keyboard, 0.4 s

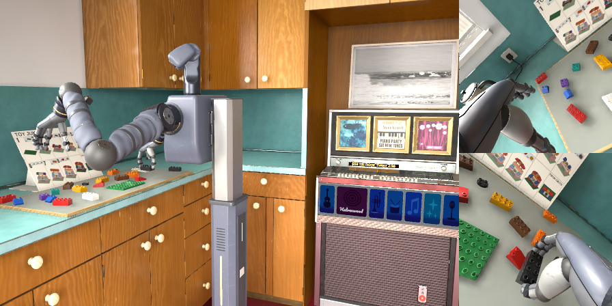R -407 330 1992, 0 100 1, -86 0 52, 58, tips 15 10 124, 24 83 126, 6 83 125, -10 40 59, -21 40 53. L -631 175 1473, 0 100 0, 91 0 -42, 96, tips 15 12 123, 21 -106 124, 4 -106 125, -13 -107 122, -28 -104 102. Base. Camera 413, 0 13 99, 100 1 0

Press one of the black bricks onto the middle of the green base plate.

R> a26 f2 s52 q35 x14 ring 0 1 -1 little 0 1 -1
